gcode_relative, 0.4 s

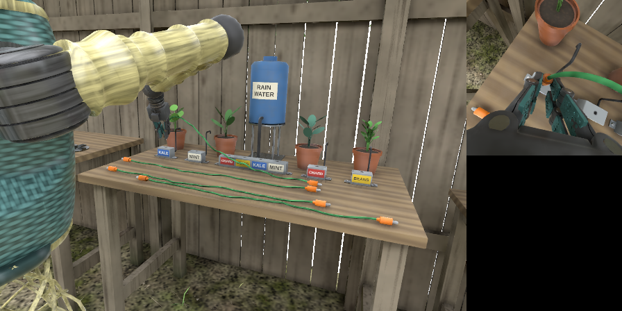R 765 338 120, 41 26 -87, 50 -87 -2, 17. Camera -117 -751 377, 76 60 -25, 62 -78 3

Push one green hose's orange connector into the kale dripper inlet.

G91 G1 X0.8 Y-0.3 Z-8.0 A-0.7 B-1.5 C1.6 S0.0
